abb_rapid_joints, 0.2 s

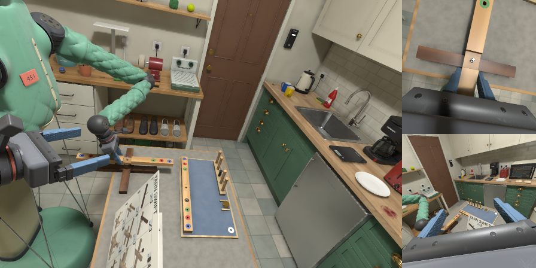R joints -28 52 57 143 -70 53 -22, 464 -419 530, 70 69 -18, 71 -71 5, 110. L joints 58 33 -103 139 -154 100 110, 432 28 78, 42 3 -91, 7 -100 0, 36. Torso joints 847. Camera 613 -803 872, 17 81 -57, 98 -6 21
T_ROB_R: MoveAbsJ [-27.9,52.2,57.3,143.4,-69.7,52.6,-22.0], vmax, fine, tool0;
T_ROB_R: g_MoveTo 110.0;
T_ROB_L: MoveAbsJ [58.4,33.2,-102.9,138.7,-153.7,100.3,110.0], vmax, fine, tool0;
T_ROB_L: g_MoveTo 35.5;
Set_torso [846.9];

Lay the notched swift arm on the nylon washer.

T_ROB_L: MoveAbsJ [57.9,33.2,-103.3,138.2,-154.7,99.9,109.9], vmax, fine, tool0;
T_ROB_L: g_MoveTo 0.1;
